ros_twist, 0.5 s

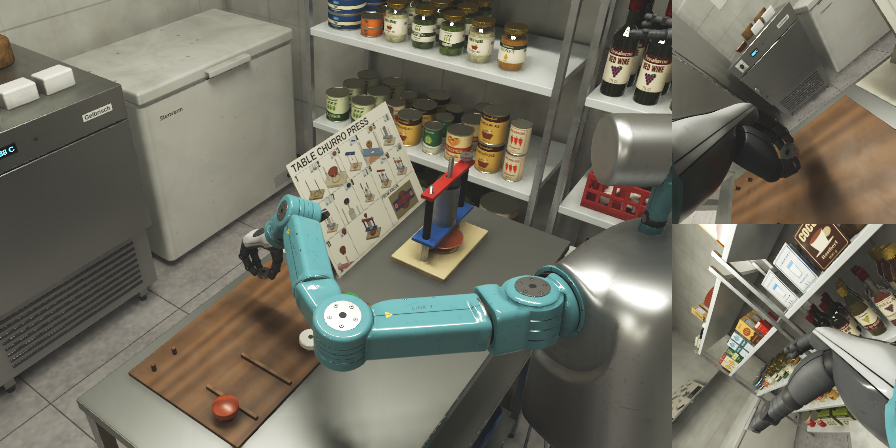R 499 -316 547, 86 50 3, 50 -86 -2, 96, tips 15 -12 123, 21 106 124, 4 106 125. L 555 544 126, 1 1 -100, -82 -57 -1, 22, tips 16 -29 124, 24 -66 125, 7 -66 125. Base. Camera -437 817 991, 74 -33 -59, -41 -91 0

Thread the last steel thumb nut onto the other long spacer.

right_twist: {linear: {x: 0.000, y: 0.000, z: 0.000}, angular: {x: 0.00, y: 0.00, z: 0.00}}
right_gripper: {position: 0.096}
right_thumb: {thumb_x: 0.000, thumb_y: 0.000, thumb_z: 0.000}
right_index: {index_x: 0.000, index_y: 0.000, index_z: 0.000}
right_middle: {middle_x: 0.000, middle_y: 0.000, middle_z: 0.000}
left_twist: {linear: {x: -0.001, y: -0.223, z: 0.089}, angular: {x: 0.00, y: 0.01, z: -0.45}}
left_gripper: {position: 0.008}
left_thumb: {thumb_x: 0.000, thumb_y: 0.000, thumb_z: 0.000}
left_index: {index_x: 0.000, index_y: 0.000, index_z: 0.000}
left_middle: {middle_x: 0.000, middle_y: 0.000, middle_z: 0.000}
cmd_vel: {linear: {x: 0.000, y: 0.000}, angular: {z: 0.000}}
